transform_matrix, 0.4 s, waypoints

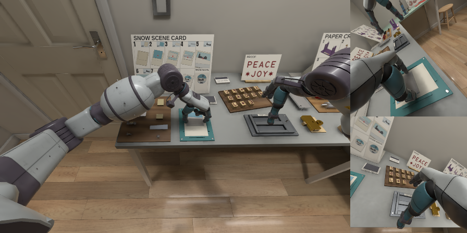R 680 -217 156, 0 0 -100, 100 0 0, 119, tips 21 -14 152, 30 130 154, 6 130 155. L 635 47 29, -1 -1 -100, -30 95 0, 43, tips 21 -14 153, 21 -101 155, 8 -55 93. Base. Head 17 51. Camera 213 22 556, 61 18 -77, 29 -96 0
right matrix: 0.000 1.000 0.001 0.680 1.000 0.000 0.000 -0.217 0.000 0.001 -1.000 0.156; gripper: 0.119; thumb: 0.021 -0.014 0.152; index: 0.030 0.130 0.154; middle: 0.006 0.130 0.155
left matrix: -0.953 -0.304 -0.010 0.635 -0.304 0.953 -0.007 0.047 0.011 -0.003 -1.000 0.029; gripper: 0.043; thumb: 0.021 -0.014 0.153; index: 0.021 -0.101 0.155; middle: 0.008 -0.055 0.093
base: 0.000 0.000 0.000
head: 0.291 0.882

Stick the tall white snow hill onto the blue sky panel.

left matrix: -0.952 -0.304 -0.010 0.639 -0.304 0.953 -0.007 0.048 0.011 -0.003 -1.000 0.033; gripper: 0.032; thumb: 0.021 -0.023 0.153; index: 0.021 -0.092 0.155; middle: 0.008 -0.055 0.092
